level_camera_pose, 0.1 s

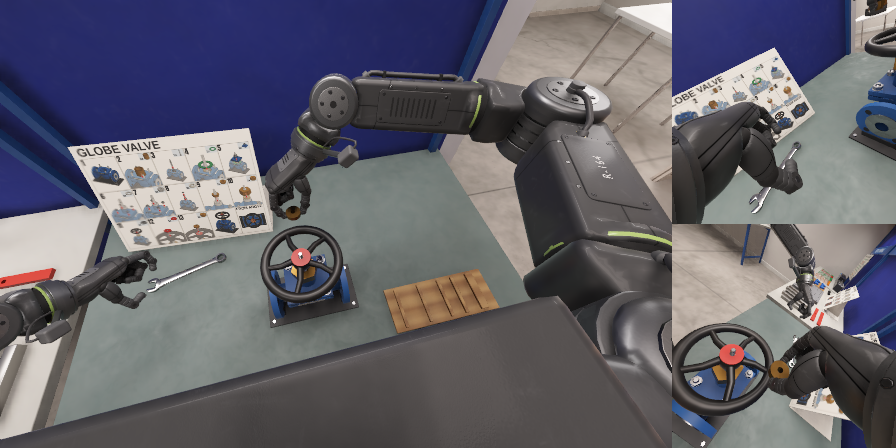R -79 380 264, 6 98 -19, -95 0 -31, 12, tips 14 23 105, 13 57 105, 5 38 52, -9 36 47, -18 35 43. L -363 478 160, 39 92 9, -11 14 -98, 25, tips 13 -13 90, 13 -66 91, 6 -36 62, -8 -33 56, -18 -33 50. Base. Head -13 58. Camera 668, 0 85 53, 100 0 0
R480595316506598481405500469012t500500500i500500500m500500500r500500500l500500500 L409619290539592509489514402025t500500500i500500500m500500500r500500500l500500500 B500500500 E500500

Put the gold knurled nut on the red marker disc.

R482594305510598482412500452000t502511498i501490498 L409619290539592509489514402026l499500499
